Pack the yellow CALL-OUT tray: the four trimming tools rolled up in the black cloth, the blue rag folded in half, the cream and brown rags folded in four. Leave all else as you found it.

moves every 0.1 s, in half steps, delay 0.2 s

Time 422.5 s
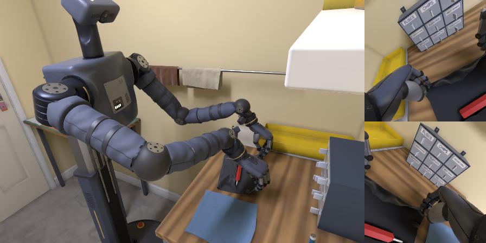C526 R561646406507600505591495459000t516548621i522557625m504556624r488552622l472554609e478580358 L580646453493599492409497541000t519450620i524440626m504449622r488447622l473446609e493618504

hold
hold
hold
hold
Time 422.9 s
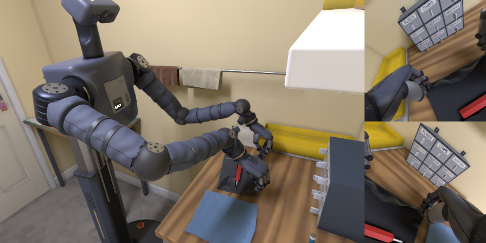C526 R561646406507600505591495459000t516548621i522557625m504556624r488552622l472554609e478580358 L580646453493599492409497541000t519450620i524440626m504449622r488447622l473446609e493618504

hold
hold
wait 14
R498484501502496499500 L495486503497498497500
R496470501506494498500 L491472506496496493500
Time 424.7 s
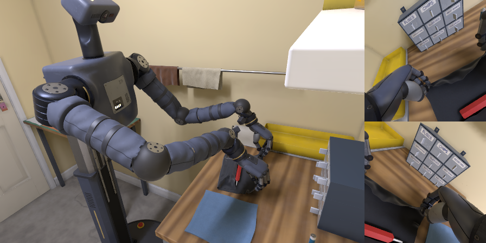C526 R561646406507600505591495459000t516548621i522557625m504556624r488552622l472554609e478580358 L580646453493599492409497541000t519450620i524440626m504449622r488447622l473446609e493618504

R494466502508494498500 L488468509496496493500
R492472502506496498500 L486470508494496493500
R489476505501498496500 L482476509494496493500
R483480506498500494500 L480480511496498493500
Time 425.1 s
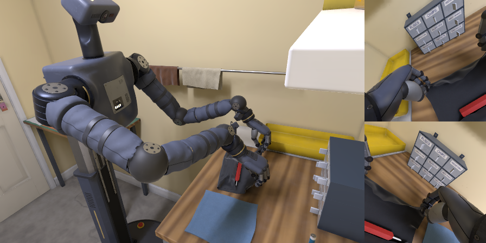C526 R560640406508599509593496463000t516548621i522557625m504556624r488552622l472554609e477578355 L578640454498599489408502538000t519450620i524440626m504449622r488447622l473446609e491619505

R476482510498500492500 L476484512496498493500
R470484512497500490500 L472484513496498493500r500501500
R466490511496502491500e493498489 L468488512498500492500
R466494513496502493500 L468492512497500490500
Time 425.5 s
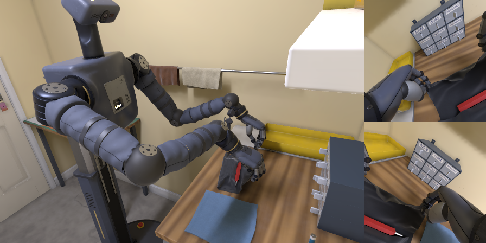C526 R556635408513599508593491463000t516548621i522557625m504556624r488552622l472554609e475577352 L573636456504599485407509536000t519450620i524440626m504449622r488447622l473446609e486622509

R468496512496502491500 L471496514496498491500
R470498512495502489500 L471498514495498489500
R470498512495500489500 L468498512495498489500
R468500512495500489500 L468498512495500489500
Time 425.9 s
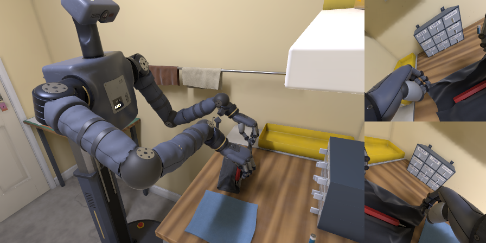C526 R549634411521598505591483462000t516548621i522557625m504556624r488552622l472554609e473578350 L567634459511598482408517535000t519450620i524440626m504449622r488448622l473446609e479625513

R468500511497502488500 L468500512495500489500
R468502512497502488500e496510501 L468502512495498489500i496521492
R468506512495502489500e499510504 L468504512495498489500m501503499
R470508512495502487500e498514507 L470508512495498487500
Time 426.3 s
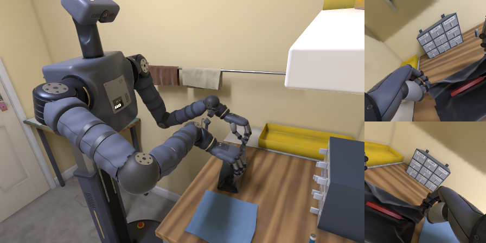C526 R542634413529596502589473462000t516548621i522557625m504556624r488552622l472554609e472581349 L560634462520596479410526534000t518449620i524440626m504449622r488448622l473446609e468628518

R470512512495502487500 L470512512495498487500t502479488
R470516512495502489500 L470516510495498489500
R471518510495502489500 L471518510495498489500
R475518509495500489500 L473518509495500489500i497521491l500501500
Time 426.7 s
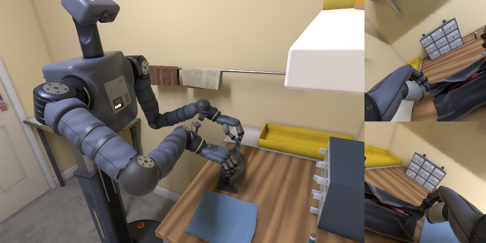C526 R536636415538592497585464462000t516548621i522557625m504556624r488552622l472554609e471584350 L554636464529592476412536531000t518450620i522440626m505449622r488448622l473446609e456630521

R475520509496500491500 L475520509497500488500
R478522510496502491500 L477522508497498488500
R477524508495502489500 L477524508496498491500
R481524507497502490500e497518513 L481524507496498491500
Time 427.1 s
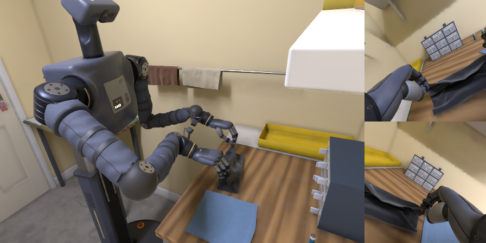C526 R530640417545589494582456463000t516548621i522557625m504556624r488552622l472554609e469589352 L548640466537589473415545529000t517450620i517440626m504449622r488448622l473447609e444630524

R489516505498500494500 L489516505
hold
hold
hold
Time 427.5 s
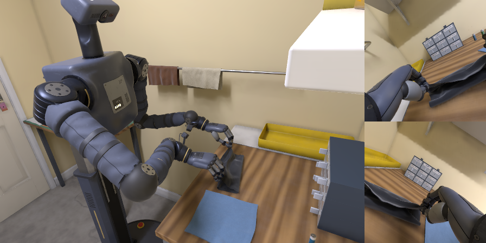C526 R527644419551586492578450463000t516548621i522557625m504556624r488552622l472554609e469593355 L545644467542586471418550527000t517450620i517440626m504450622r488448622l473447609e436630524

L500500500
hold
hold
hold
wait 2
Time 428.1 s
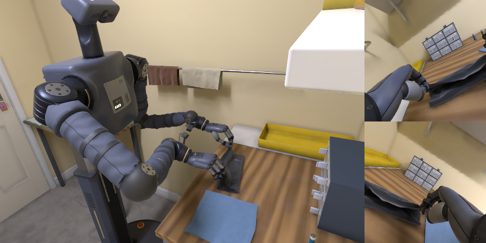C526 R528644419551586492579450463000t516548621i522557625m504556624r488552622l472554609e469593355 L545644467542586472417549527000t517450620i517440626m504450622r488448622l473447609e436630524

hold
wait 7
R494506502499502498500 L494506502499500498500
R488510503499502496500 L489510505499500496500
R485512506499500496500 L485512506499500496500
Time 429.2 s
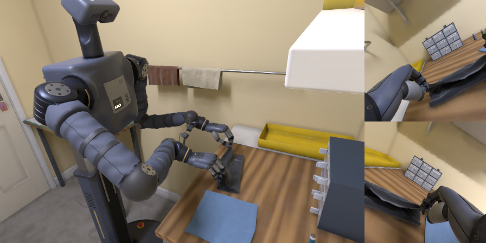C526 R527644418551586492578450463000t516548621i522557625m504556624r488552622l472554609e469593355 L545644467542586471418550527000t517450620i517440626m504450622r488448622l473447609e436630524

R487512505499500496500 L485512506497500497500
R489512505497500497500 L489512505497500497500
R489512505497500497500 L489514505499500496500
R488514503 L489512505
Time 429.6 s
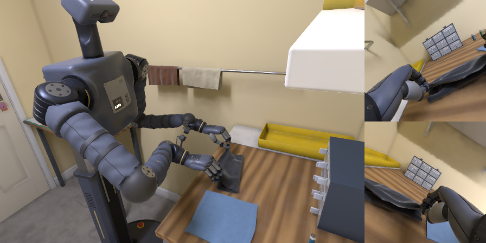C526 R525646420553584491577447463000t516548621i522557625m504556624r488552622l472554609e468596357 L542646468545584470419552526000t517450620i517440626m504450622r488448622l473447609e431629526

R488514503499500498500 L489512505499500498500
R488514503 L489514505
R489514505 L489514505
R491514504e500504506 L491514504
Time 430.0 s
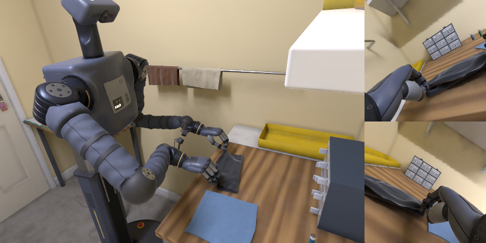C526 R522649420554583490576446464000t516548621i522557625m504556624r488552622l472554609e467598358 L540649469547583470420554526000t517450620i517440626m504450622r488448622l473447609e428628527

R493514504e502504506 L493516504
R494516502e497506505 L494516502
R494516502e497506503 L496514501
L498510501
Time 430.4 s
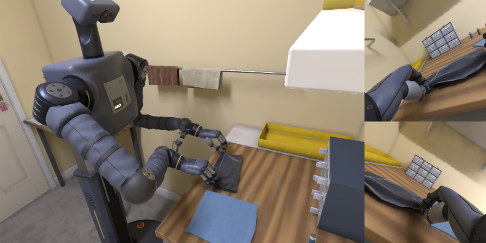C526 R520653421555583490576446464000t516548621i522557625m504556624r488552622l472554609e466600359 L538653470546583470420554526000t517450620i517440626m504450622r488448622l473447609e426627527

hold
hold
hold
R499500498
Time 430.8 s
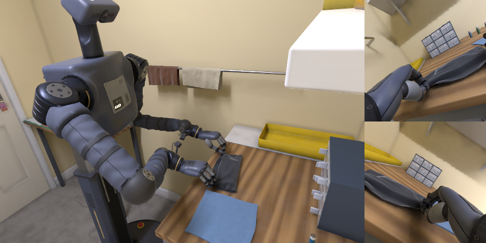C526 R520654421555583490576446464000t516548621i522557625m504556624r488552622l472554609e466600360 L538654470547583470420554526000t517450620i517440626m504450622r488448622l473447609e425627528

hold
hold
hold
hold
hold
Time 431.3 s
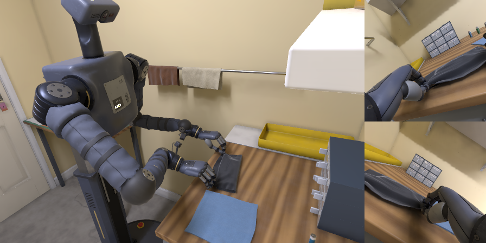C526 R520654421555583490576446464000t516548621i522557625m504556624r488552622l472554609e466600360 L538654470547583470420554526000t517450620i517440626m504450622r488448622l473447609e425627528

R502500499 L502498499t502479489
R504498499t502514493i498487495m500496498r500502500l500502500 L501496498t501488494i503517494m500501500r499498500l500498500
R504496499t500498500i498496498m500500501r500505500l500505500 L503496497t499504501i503509497m500495502r499495500l500494500
R503496497t499486503i499503500m500505501r500509500l500505499 L504498499t498516504i502503499m500491502r500492500
R503498497t500484504i500504501m500506501l500506500 L504498499t497519504i502499499m500489502r500492500l499492500
R504498499t500485503i500505501r500505500l500506500 L504496499t497517504i502498500m500491502r500495500l500494500
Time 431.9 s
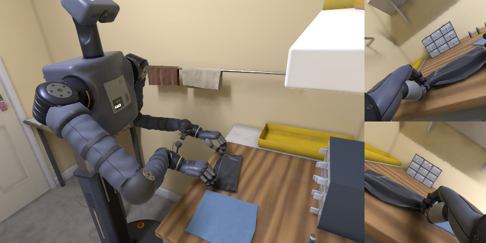C526 R520654421555583490576446464000t515547621i521557625m504556624r488554622l473556609e466600360 L538654470547583470420554526000t518450620i519440626m504449623r487446622l473445609e426627527

R504496499t500493501i500504500m500504500r500504500l500506500 L504496499t499509501i502495501m500495501r500496500l500494500
R504496499t500497500i500503500m500503500r500504500l500505500 L504496499i500496500m500497500r500496500l501495500
R503498497t500498500i500503500m500503500r500504500l500504500 L504498499i500496500m500498500r500496500l500496500
R503498497m500502500l500503500 L504498499
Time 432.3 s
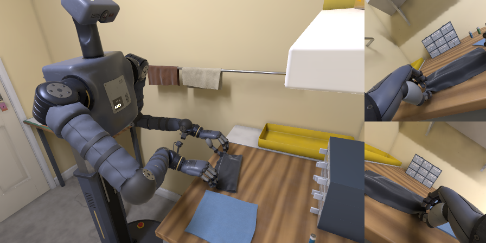C526 R521653421555583490576446464017t515530625i521562625m504562625r488562622l473563609e466600359 L539653470546583470420554526017t515470625i521439625m504437626r487438622l472436609e426627527

hold
hold
R491498504 L490498503
R481498507 L481498507
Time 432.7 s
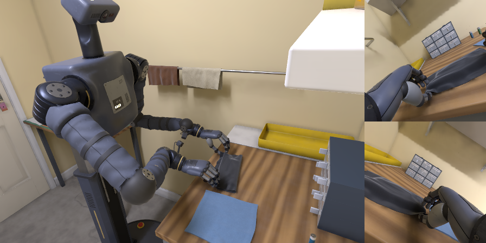C526 R522653420555583490576446464022t515528624i521565625m504565625r488566622l473568609e466599359 L540653470547583470420554526021t515471625i521435625m504435626r487434622l472432609e427628527

R475498509 L475498509
R475498509 L475496509
R476498510 L477496508
R479498507e502504506 L479498507
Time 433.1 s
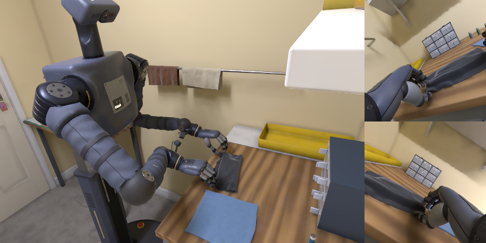C526 R519652421555583490576446464022t515528625i521565625m504565625r488566622l473568609e465601359 L537653471546583470420554526021t515471625i521435625m504435626r487434622l472432609e424626528

R487498505
L496500501
hold
hold
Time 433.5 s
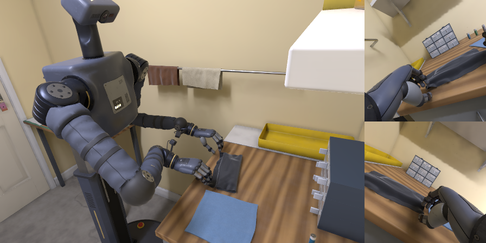C526 R514652423555583490576446464022t515528625i521565625m504565625r488566622l473568609e465602360 L532652472547583470420554526021t515471625i521435625m504435626r487434622l472432609e420625530

R500488500 L503472503
R500476500 L506442507
R500472500 L511438510
R499472498 L516448512t500501500i500499500m500499500r500499500l500499500
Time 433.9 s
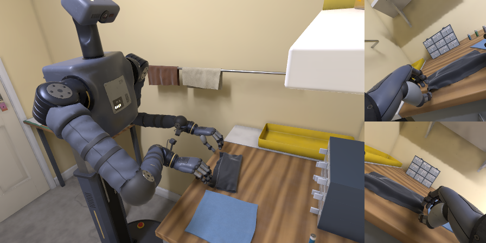C526 R514650423555583490576446464022t515528625i521565625m504565625r488566622l473568609e465601360 L533648473547583470420554526021t515471625i521435625m504435626r487434622l472432609e420625530

R499474498 L521460515502498501500
R502478499e508488498 L528470520t500502500i500499500m500498500r500499500l500498500
R501482502e508488500 L536474526505500503500r500499500l500499500
R501486502501500502500t500498500i500502500m500502500r500501500l500501500 L545478532505500503500t500502500i500499500m500498500r500498500l500499500
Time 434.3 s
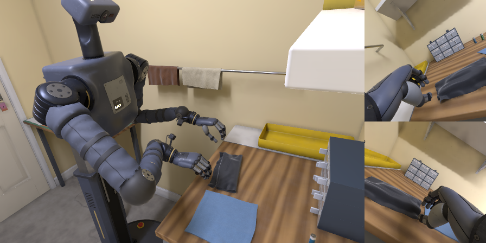C526 R514644423554583490576446464022t515528625i521565625m504565625r488566622l473568609e466600359 L537637476546584471419553526023t515472625i521434625m504434626r487433622l472431609e425625533

R502488499504500507500 L553480536505498503500i500499500
R503488497505500511500t500497500i500503500m500503500r500503500l500503500 L557482535505498503500t500502500i500498500l500498500
R505488497505498513500 L559486536507498502500m500499500
R505490497506498515500t500497500i500503500m500503500r500503500l500503500 L561488536507498502500i500498500m500498500r500499500
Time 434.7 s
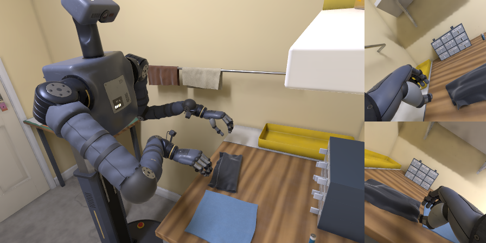C526 R515641423551585491578449463025t515527624i521567625m504567625r488567622l473569609e467597358 L547633483544586474418551527026t515474625i521433626m504432626r487432622l472430609e436624539

R507490494506500515500i500502500m500502500 L560492532505498503500
R507490494506498515500t500497500i500503500m500503500r500503500l500503500 L558496530505498503500t500501500r500499500l500499500
R509492494506498515500r500502500l500502500 L557498527505498503500
R509492494506498515500t500497500i500503500m500502500r500503500l500503500e505480486 L556498525504500501500i500499500r500499500
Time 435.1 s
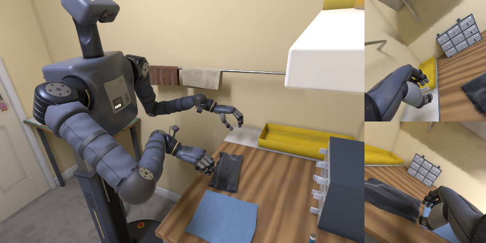C526 R516639422542591495583460462031t515524624i521570625m504570625r488570622l473572609e467595355 L560631491543588479417547528030t515475625i521431626m504430626r487431622l472429609e450621544

R510492491506498515500 L556498523
R512492491505500513500t500497500i500502500m500503500r500503500l500503500 L557500520502500501500t501501500m500499500r500499500l500499500
R512494491505500513500 L556502518
R512494491506498515500t501497500i500503500m500503500r500502500l500503500 L558502518504500501500t500501500e548488494
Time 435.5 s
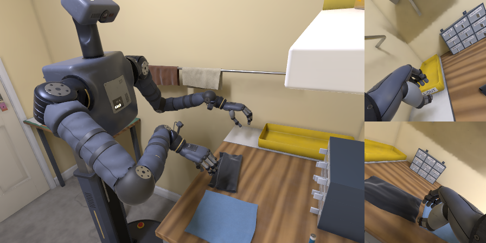C526 R517638421531595500588471461037t515521624i521573625m504572625r487574622l473575609e467591351 L573631496542589481416546529031t514476625i521430626m504430626r487430622l472428609e461617547

R512496491506498515500i500502500 L560504515504500501500t500501500
R513496488506498515500t500497500i500503500m500503500r500503500l500502500 L562504515504500501500t500501500i500499500m500499500r500499500l501499500
R513496488506498515500t500498500m500502500r500502500 L562508515
R514498490505498513500l500501500 L557508512502500501500l500499500
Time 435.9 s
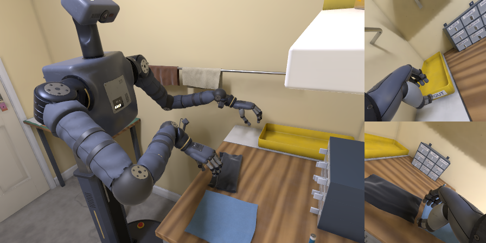C526 R520637419520598504591483461043t515518624i521576625m504576625r487576622l473579609e467589348 L586632500540590484415543531032t515477625i521430626m504429626r487429622l472427609e473614546

R509500494504500507500 L535504507
hold
hold
hold
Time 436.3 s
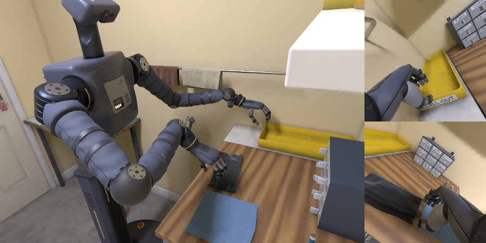C526 R522637417513599508592491461046t515517624i521577625m504577625r487577622l473580609e466586346 L596633503539591485415542532034t515477625i521429626m504428626r487428622l472426609e482610544

hold
R500500500
L501502498
L501502498
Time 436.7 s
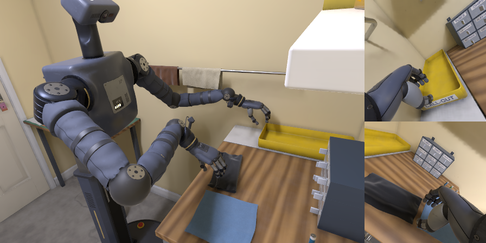C526 R522637417513599508592491461046t515517624i521577625m504577625r487577622l473580609e466587346 L596633503539591485415542532034t515477625i521429626m504428626r487428622l472426609e482610544

hold
hold
L501514498506500492500
L503530497511498487500
L503538497512498484500
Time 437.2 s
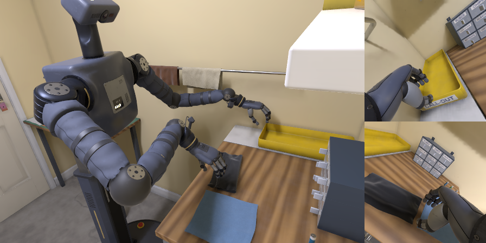C526 R521637417513599508592491461046t515517624i521577625m504577625r487577622l473580609e466587346 L596633502539591485415542532034t515477625i521429626m504428626r487428622l472426609e482611544

L501536498512500484500
L499536498511500487500
L499534498510498489500
L499534498
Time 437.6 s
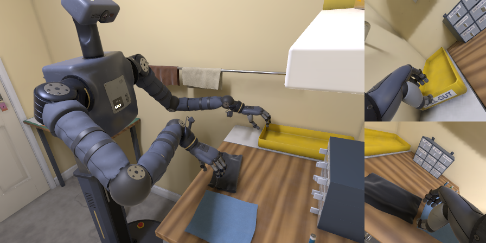C526 R522637417513599508592491461046t515517624i521577625m504577625r487577622l473580609e466587346 L597640502549587493420548535034t515477625i521429626m504428626r487428622l472426609e479615541

L500534500501500498500
L501534502
L500532500
L499518498
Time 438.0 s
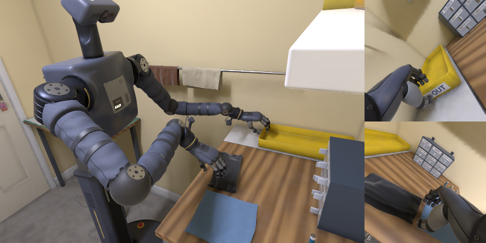C526 R522637417513599508592491461046t515517624i521577625m504577625r487577622l473580609e466587346 L597648502554584497422551537034t515477625i521429626m504428626r487428622l472426609e477618537

L500506500
hold
hold
hold
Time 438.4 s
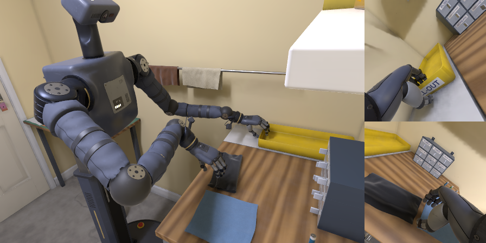C526 R522637417513599508592491461046t515517624i521577625m504577625r487577622l473580609e466587346 L597652502554584497422551537034t515477625i521429626m504428626r487428622l472426609e477618537

hold
L500498500
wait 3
L491498504
L484498508
L482500511
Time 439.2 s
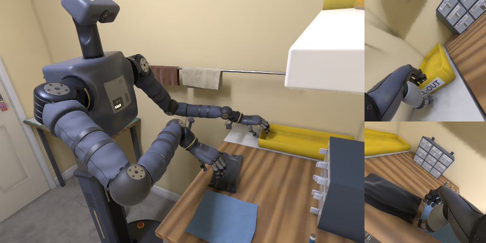C526 R522637417513599508592491461046t515517624i521577625m504577625r487577622l473580609e466587346 L597652502554584497422551537034t515477625i521429626m504428626r487428622l472426609e477618537

L482500511
L482500511
L482500511r501501499
L484500508
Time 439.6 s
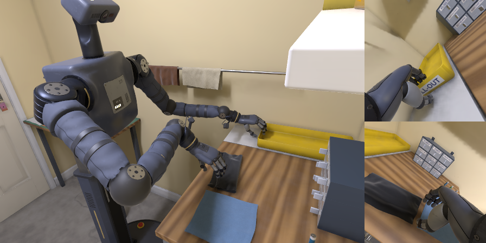C526 R521637417513599508592491461046t515517624i521577625m504577625r487577622l473580609e466587346 L594652504554584497422551537034t515477625i521429626m504428626r487428622l472426609e474618539

L484500508
L489500505
hold
hold
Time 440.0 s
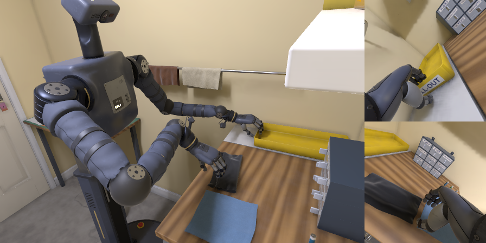C526 R522637417513599508592491461046t515517624i521577625m504577625r487577622l473580609e466587346 L590652506554584497422551537034t515477625i521429626m504428626r488428621l472426609e470618541

Lr499501500
L498498501
L486498508
L473500517
L468500521r500502500
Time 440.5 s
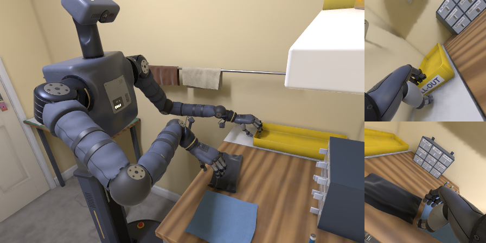C526 R522637417513599508592491461046t515517624i521577625m504577625r487577622l473580609e466587346 L589652506554584497422551537034t515477625i521429626m504428626r487428621l472426609e470618542

L468500519
L470500518
L469500516
L470500518r501501500
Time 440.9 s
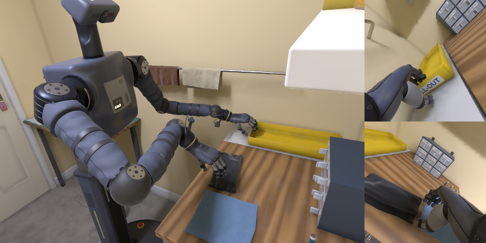C526 R521637417513599508592491461046t515517624i521577625m504577625r487577622l473580609e466587346 L583652510554584497422551537034t515477625i521429626m504428626r487428622l472426609e463618546

L470500518
L468500519
L468500519r500501499
L470500518
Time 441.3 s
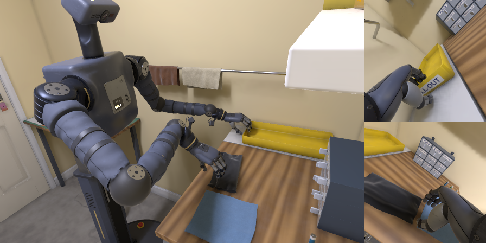C526 R522637417513599508592491461046t515517624i521577625m504577625r487577622l473580609e466587346 L576652514554584497422551537034t515477625i521429626m504428626r488428622l472426609e457616550

L470500518
L468500519
L468500519
L468500519
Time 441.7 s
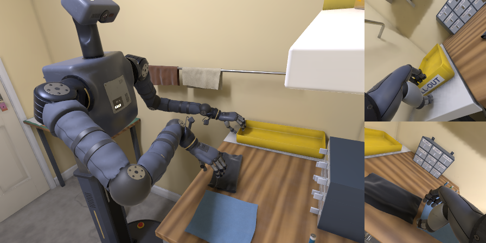C526 R522637417513599508592491461046t515517624i521577625m504577625r487577622l473580609e466587346 L570652518554584497422551537034t515477625i521429626m504428626r488428621l472426609e450614554

L472500518
L482500511
hold
Lr499501501
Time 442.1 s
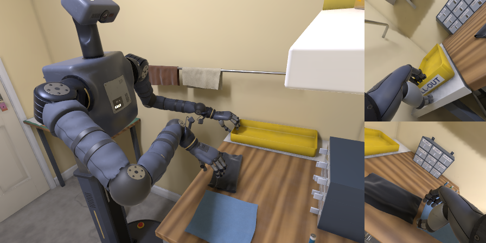C526 R522637417513599508592491461046t515517624i521577625m504577625r487577622l473580609e466587346 L563652522554584497422551537034t515477625i521429626m504428626r488428621l472426609e444611557

hold
L499498498
L503490497r500499500
L505480495
